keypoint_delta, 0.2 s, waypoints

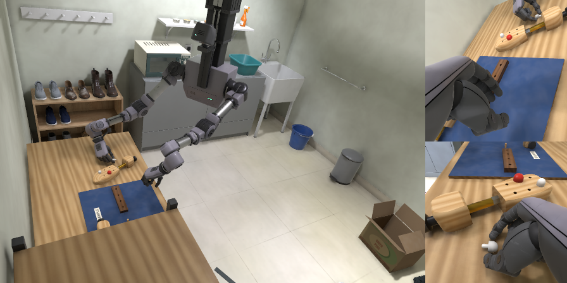R -417 1186 1465, 49 85 22, 21 13 -97, 13, tips 15 27 124, 22 66 125, 5 44 75, -11 40 66, -27 38 60. L -127 1058 1152, 1 100 0, 99 -1 -17, 29, tips 15 -25 124, 22 -69 125, 5 -69 125, -11 -40 66, -27 -38 60. Base. Camera 1200, 10 54 84, 98 -18 0

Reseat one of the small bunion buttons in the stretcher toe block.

R500499500501501495499500504t500503500i500496500m500499500r500500501l500500500 L500500500505500500496500501t500501500i500500500m500500500r500500500l500500500 B500500500
